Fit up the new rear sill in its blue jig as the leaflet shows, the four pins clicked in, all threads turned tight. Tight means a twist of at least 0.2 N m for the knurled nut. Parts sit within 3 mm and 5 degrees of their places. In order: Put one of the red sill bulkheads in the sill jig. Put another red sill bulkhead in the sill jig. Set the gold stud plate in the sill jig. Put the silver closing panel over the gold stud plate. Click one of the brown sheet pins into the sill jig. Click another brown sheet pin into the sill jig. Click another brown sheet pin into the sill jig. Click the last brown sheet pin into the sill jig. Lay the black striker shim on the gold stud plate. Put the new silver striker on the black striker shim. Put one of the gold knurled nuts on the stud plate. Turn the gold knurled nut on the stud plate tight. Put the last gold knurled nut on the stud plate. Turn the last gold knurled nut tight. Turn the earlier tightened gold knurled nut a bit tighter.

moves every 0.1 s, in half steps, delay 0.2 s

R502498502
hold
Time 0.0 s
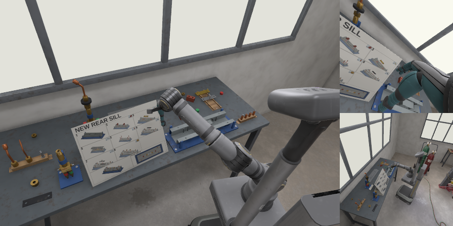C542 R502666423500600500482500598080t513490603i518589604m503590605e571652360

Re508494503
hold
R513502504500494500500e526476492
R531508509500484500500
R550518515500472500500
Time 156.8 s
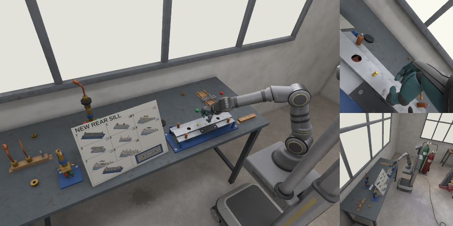C542 R568713471500600499454501589009t514521590i515549591m505536560e653636435

Rt500505500
Rt500504500
Rt500504500i500499500
Rt500500503i499504505m500500503
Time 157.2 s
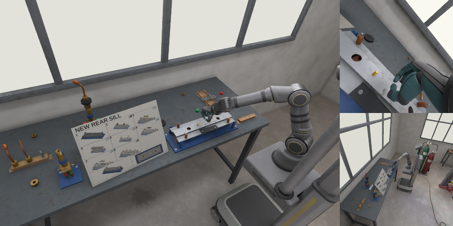C542 R568714471500600499454501589001t515527590i516543591m505537563e653636435

Rt500490510i498517513m499503517
Rt499473514i501534514m498521535
Rt498466510i502538508m499544538
Rt499472504i504528501m501544526
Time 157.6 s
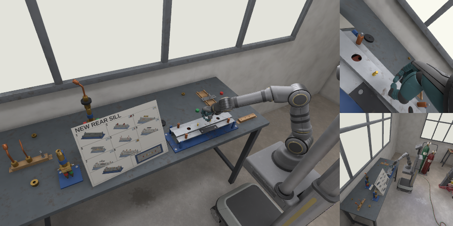C542 R568714471500600499454501589002t515527594i515547597m505537567e653636435

Rt499483499i504514499m502531509
Rt500492498m501516500
Ri502503500m501510500
Ri501502499m500506500
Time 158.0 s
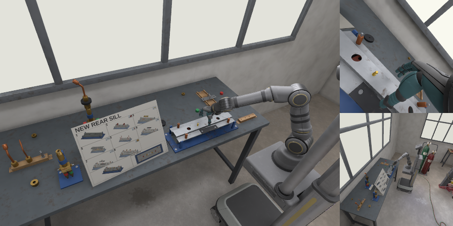C542 R568714471500600499454501589077t513493604i518585605m505580606e653636435

hold
R504500497504500502500t500509501i500497500m500495500
R510502485514500507500t500515502i500492500m500489500
R518504473527500514500t500517501i500491500m500488500
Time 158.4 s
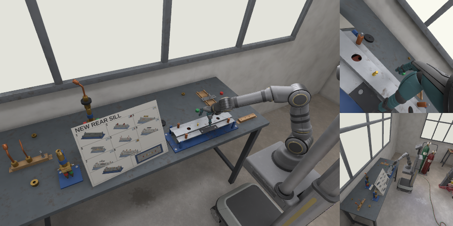C542 R568714471500600499454501589080t513490603i520586605m505589605e653636435

R524504463536500518500t500514501m500488500
R528506458539500520500t500512500i500493499m500488500
R528508458541500521500t500512500i500491499m500488500
R527508457541500521500t500512500i500490500m500488500
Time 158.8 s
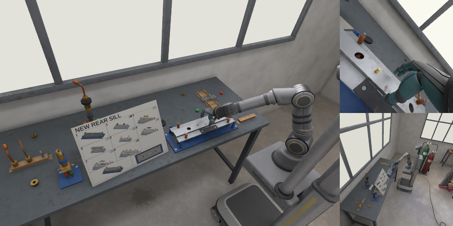C542 R570714468495599510454488588057t513506605i520576606m505577605e656634431

R525508461541500521500t500504500i500489500m500488500
R521512464538500522500t500503500i500489500m500495500
R517524473535500520500t500503500i500495500m500495500
R511534479527498517500t500500499i500499500m500499500
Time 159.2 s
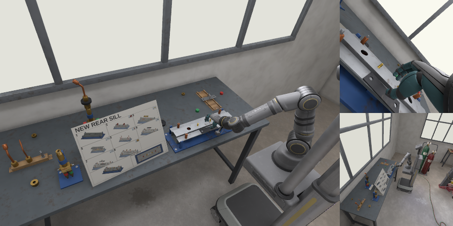C542 R574715462484593532457464583033t513519605i520565606m505562606e657633426

R506536489521498511500t500505499i500498500m500496499
R505530496514500507500t500501500i500499500m500499500
R502520501509500505500t500505499i500497499m500498499
Rt500499500i500499500m500501500
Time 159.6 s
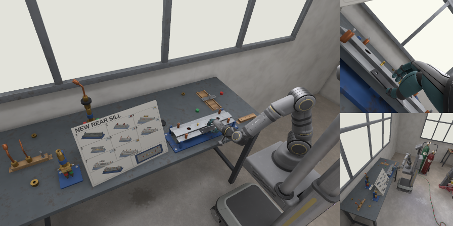C542 R575720458475584548461446575026t513520604i520560606m505558605e651635426

hold
Rm500501500
hold
hold
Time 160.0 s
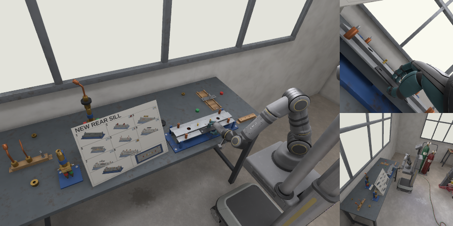C542 R575722458473582551462442572023t513522604i520558605m505558605e648637427

R501498503
R500498504
R498498508
R498498508
R498496508
R499492506
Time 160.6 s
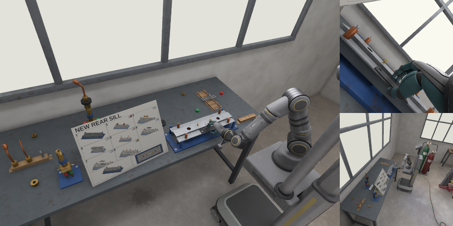C542 R575722459473582551462443572024t513521604i520558605m505558605e648637427

R500490504
R501488503
R499488502
R499486502t500501500
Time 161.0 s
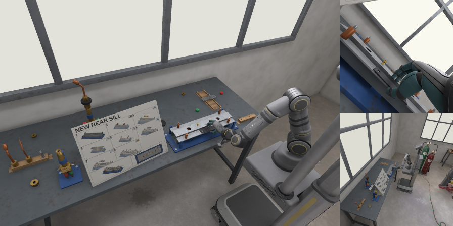C542 R575721460473582551462443572024t513521604i520558605m505558605e648637427

R500486504
R499486506
hold
R500494504
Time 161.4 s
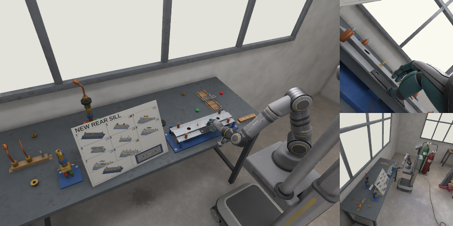C542 R575719460473582551462443573024t513521604i520558605m505558605e650636427

hold
R501498503
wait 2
R502500501
R504502497
R505506494
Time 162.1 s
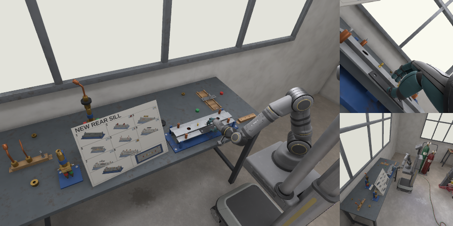C542 R574718460473582551462443572024t513521604i520558605m505558605e651635426

R505508494
R504510497
R501508503
R499504506
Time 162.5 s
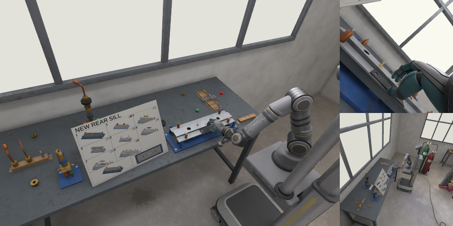C542 R575719459473582551462443572024t513521604i520558605m505558605e650636426

hold
R499500506
R499500506
R498500508
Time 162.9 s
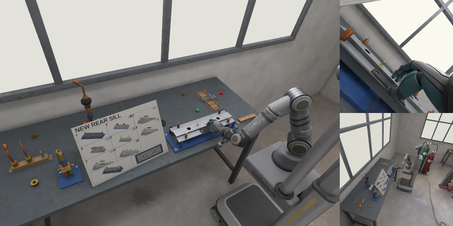C542 R575720460473582551462443572024t513521604i520558605m505558605e649636427

hold
R499500506
R499500506
R499500506
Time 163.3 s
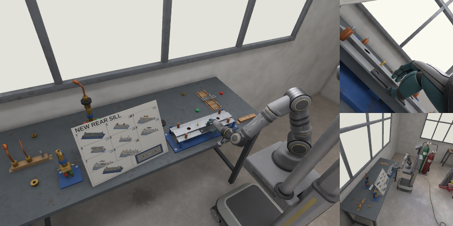C542 R574720460473582551462443572024t513521604i520558605m505558605e649636427

hold
R501500503
Rt499501501
R502500501
hold
Rt500501500
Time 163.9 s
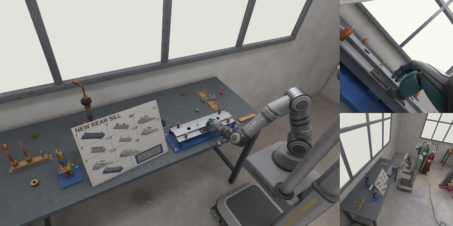C542 R574720461473582551462443573025t513520604i520558605m505558605e649636427

hold
Rt500502499
R499500506
hold
R498496508
R499494506
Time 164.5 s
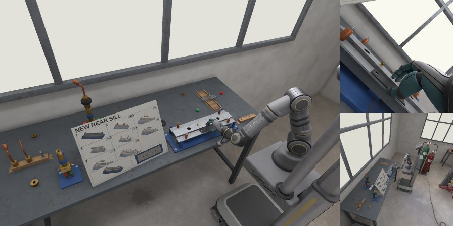C542 R574720461473582551462443573024t512521605i520558605m505558605e649636427

R499490506
R499488506
R499486506t500504500
R497486505t501505499
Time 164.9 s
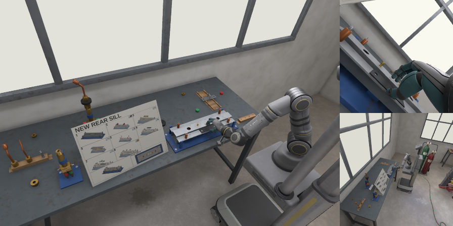C542 R574719461474582551462443573026t512519605i520558605m505558605e650636427

R497486505
R497486505
R498488508
R497490510t501506499
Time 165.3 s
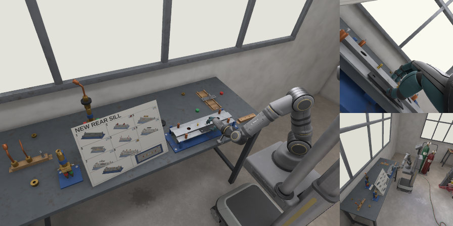C542 R574717462474582551462443573026t512519605i520558605m505558605e651635427

R496492512
R495494513t502507499
R495498513
R495502513t502508499
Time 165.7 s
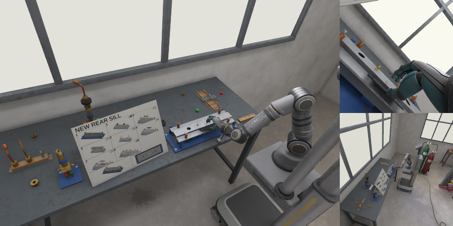C542 R574715462474582551462443573026t512519605i520558605m505558605e652635426

Rt502509499
Rt502510499
Rt503512498
Rt503514498
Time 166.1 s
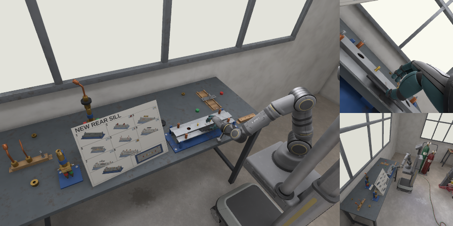C542 R573715462474582550462443573029t512516605i520558605m505558605e652635426

Rt503515497
Rt503516497
Rt504517497
Rt504517497
